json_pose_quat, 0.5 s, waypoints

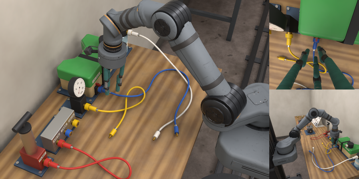R 593 10 63, 6 3 -100, 78 -62 3, 36. Base. Camera 163 832 989, 26 -65 -71, -92 -38 1
{"arm": {"position": [0.593, 0.010, 0.063], "rotation": [0.001, -0.900, -0.435, -0.032], "gripper": 0.036}, "base": [0.000, 0.000, 0.000]}

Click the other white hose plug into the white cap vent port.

{"arm": {"position": [0.517, 0.035, 0.077], "rotation": [-0.061, -0.750, -0.645, -0.133]}}
